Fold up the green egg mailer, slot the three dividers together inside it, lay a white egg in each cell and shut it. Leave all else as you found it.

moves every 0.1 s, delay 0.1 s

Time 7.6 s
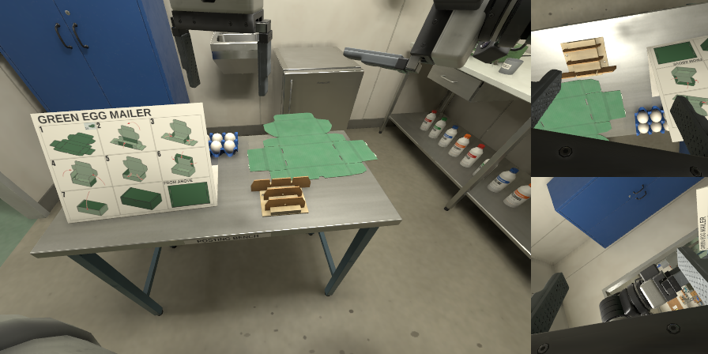C545 R538509342439511578462583459110e618498244 L486534338500600500404500527110e422492307 E516545

R537542505461532522500e500497497
R535547494463531520500e499496497
R532547485464530517500
R528545476466529514500
R524542468468527512500
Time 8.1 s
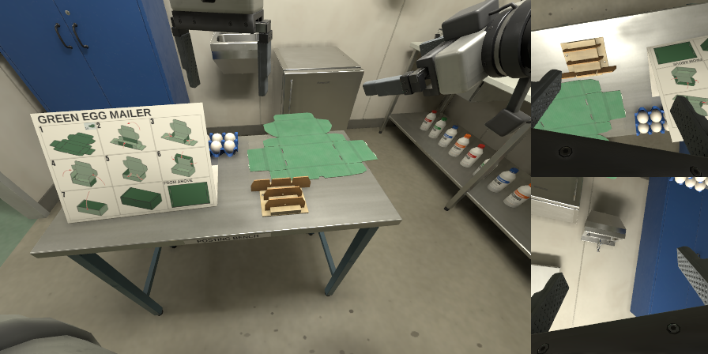C545 R557533340476555580412523458110e618497243 L486534338500600500404500527110e422492307 E516545

R521538464469526510500
R517533461471524507500e497493498
R513527460474522504500e497492498
R511522460476519503500e497494499
R509517462479517502500
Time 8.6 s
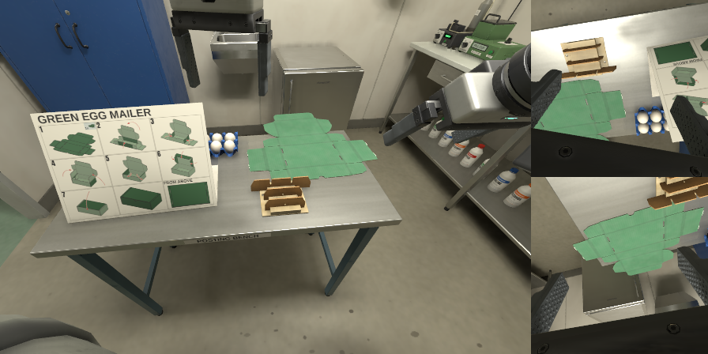C545 R567551319496588546400496499110e617494241 L486534338500600500404500527110e422492307 E516545

R507512466482515501500
R505508470485512500500
R504506475487509499500
R503504481490507499500
R502502488493504500500
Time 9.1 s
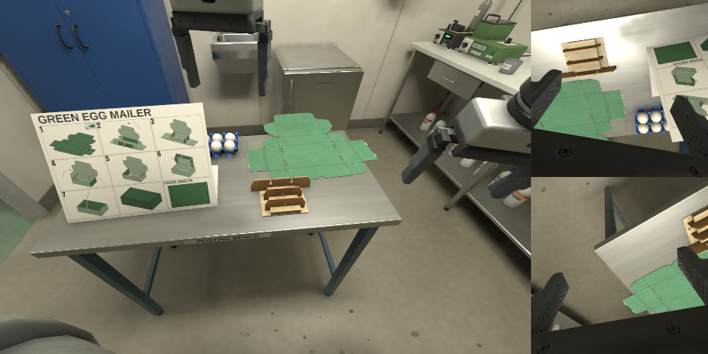C545 R570557302503598518403499524110e617493240 L486534338500600500404500527110e422492307 E516545

R501501493496502500500
hold
hold
hold
L502502499
L507508496502500501500
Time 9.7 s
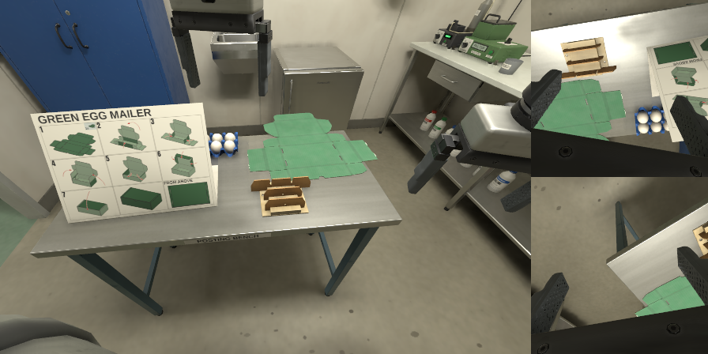C545 R570557300504599513404500527110e617493240 L486534338500600500404500527110e422492307 E516545

L515517490504499501500
L523526483506499500500
L527533476507499499500
L527535470506500498500
L523532468505501497500
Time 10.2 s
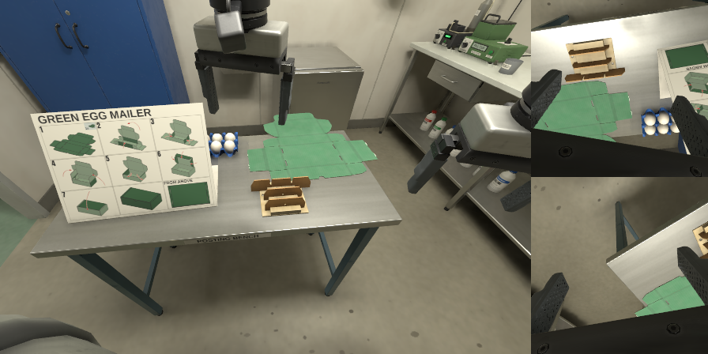C545 R570557300504599513404500527110e617493240 L497547329500600510403497526110e427493309 E516545

L517525472503501497500
L509516481501501498500
L504507491
hold
hold
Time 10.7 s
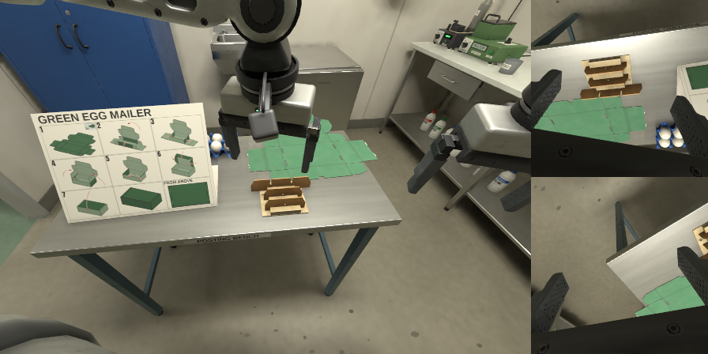C545 R570557300504599513404500527110e617493240 L503557319503599514404499527110e430493311 E516545

hold
B506500495
B518500484
B532499471
B545498460
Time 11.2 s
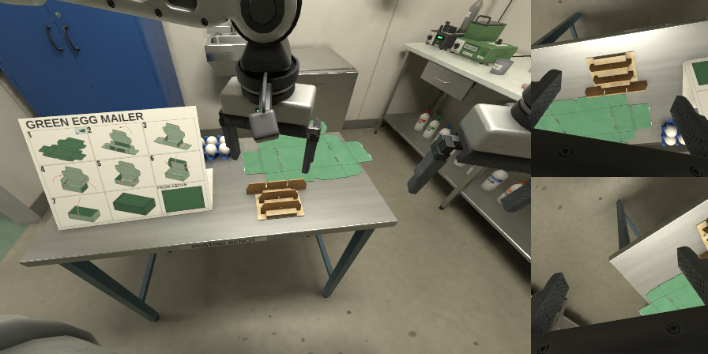C545 R570557300504599514404500527110e617493241 L503557319504599514404500527110e430493311 E516545

L502501502 B554498452
R501501500 B558498448
B558497448
B554497451
B546498458
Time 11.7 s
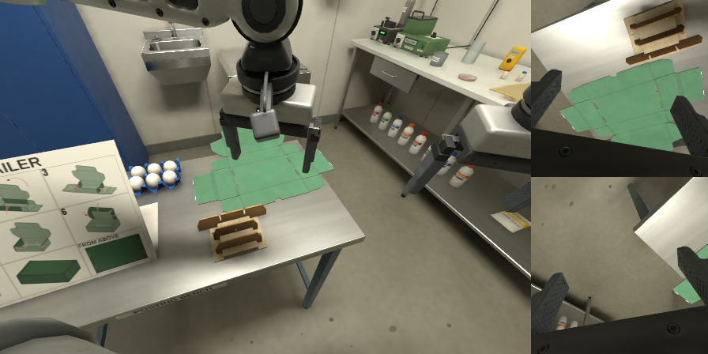C545 R570557300504599513404500527110e616493239 L503557319503599513404500527110e427493306 E516545

B535499468
R499499499 B521499480
B508500493
L498499498 B502500507
R498499499 L498499499 B504500521
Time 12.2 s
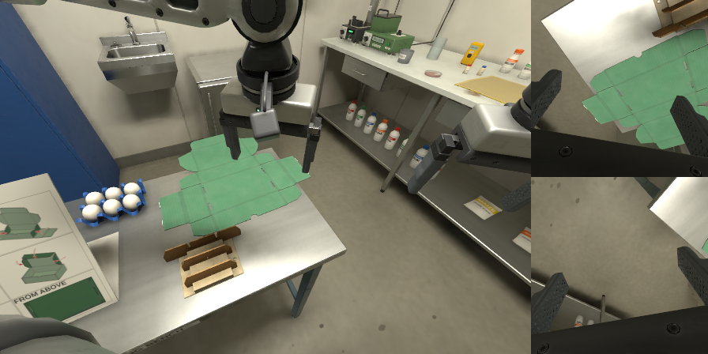C545 R570557300504599513404500527110e617493240 L503557319503599513404499527110e429493311 E516545

L499500501500500499500 B510500534
B515501545
B518501555
R499500501 L499500500 B521501563
B522501569
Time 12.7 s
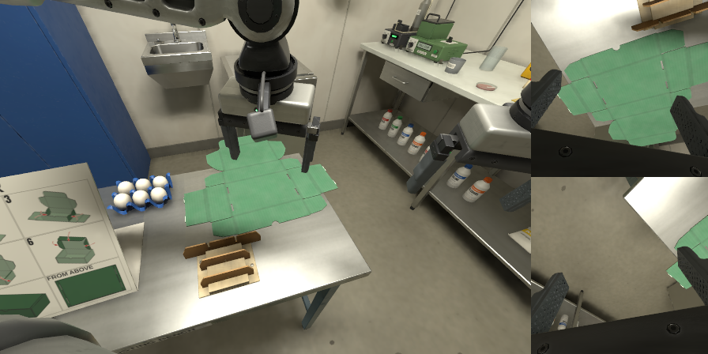C545 R570557300504599513404500527110e617493241 L503557319504599513404500527110e429494311 E516545

B523501572
R499500500 L499500500 B523502574
B523502572
B521501568
B519501562
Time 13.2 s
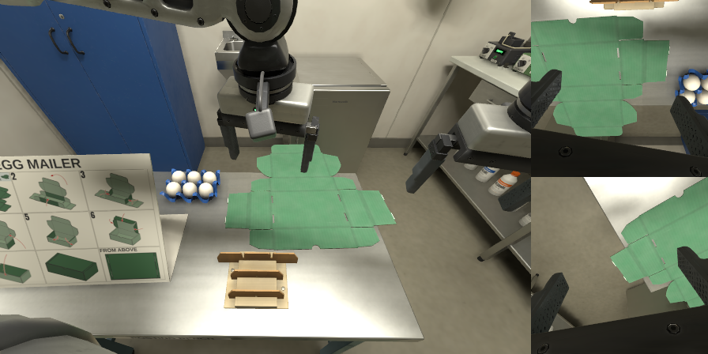C545 R570557300504599513404500527110e617493236 L503557319504599513404500527110e431494311 E516545

B517501553
R500499499 B514501543
B510500531
R501500499 L501500499 B505500519
hold
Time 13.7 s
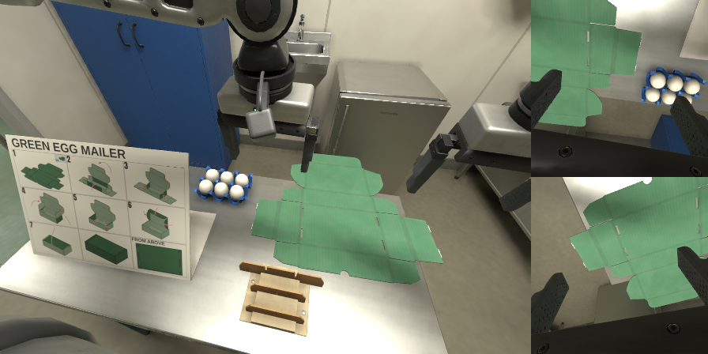C545 R570557300504599513404500527110e617493240 L503557319504599513404500527110e429494310 E516545

R501500498 L501500499
hold
hold
hold
hold
R500508507501500500460 L503506503501500500460
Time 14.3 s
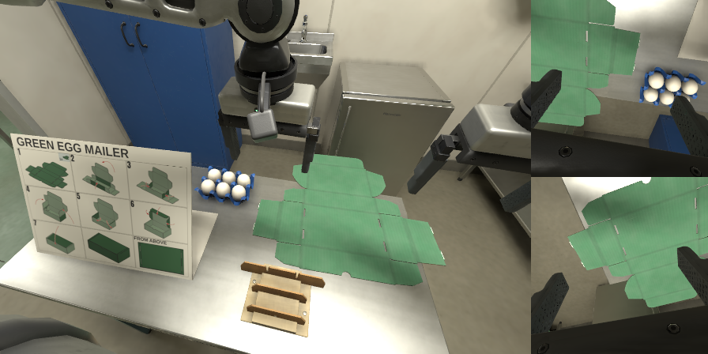C545 R570557300504599513404500527110e617493240 L503557319504599513404500527110e429494311 E516545

R500518515503499499460 L506513507501499500460
R500529523505498499465 L510520511502498499460
R500535529506498499500 L512525514503498499460
R500538532506498499500e492511526 L514527514503498499460
R499539532507498498500e492513526 L514527514503498499468
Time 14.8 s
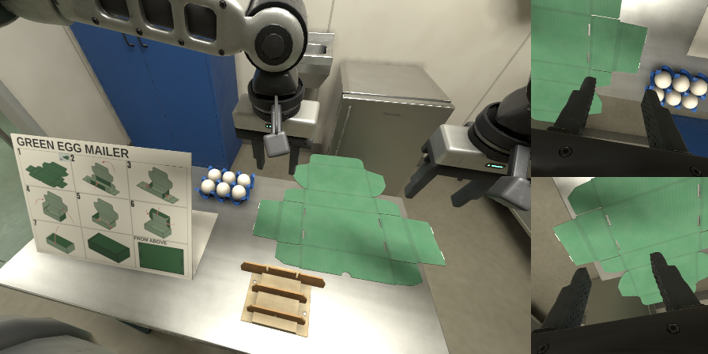C545 R570571311505598520403500525060e615498251 L508567324504598517403500524022e436498315 E516545

R499539532507499498500e495524526 L513527514504499499500
R500539532507499499500e496528524 L513527515504499499500
R500538533507498499500e493524523 L514528515503498499500
R499538532507498499500e489521523 L514527514503498499500
R499539532507498499500e490528521 L513527514503498499500
